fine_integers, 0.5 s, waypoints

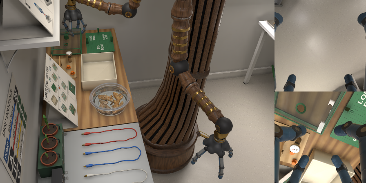R 615 -461 982, 0 -1 -100, -92 40 0, 88, tips 0 -54 179, 54 0 179, 0 54 179, -54 0 179. L -43 678 786, 0 0 -100, 0 -100 0, 195, tips 0 110 179, 110 0 179, 0 -110 179, -110 0 179. Base. Camera 586 1460 2138, -17 -71 -69, -98 21 2
61454,-46082,98194,17192,-26275,88,8783,0,-5383,17910,5363,2,17892,1,5360,17891,-5363,3,17891,-4261,67833,78642,-31410,2,31,19540,0,10969,17886,10980,0,17880,-1,-10982,17880,-10983,-1,17879,0,0,0

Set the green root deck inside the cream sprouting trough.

61243,-46389,97859,19533,-24666,6,8820,0,-5381,17915,5376,2,17811,1,5376,17811,-5377,3,17811,-4246,67838,78726,-31403,3,21,19540,0,10969,17886,10980,0,17880,-1,-10982,17880,-10984,-1,17878,-11,-31,-2
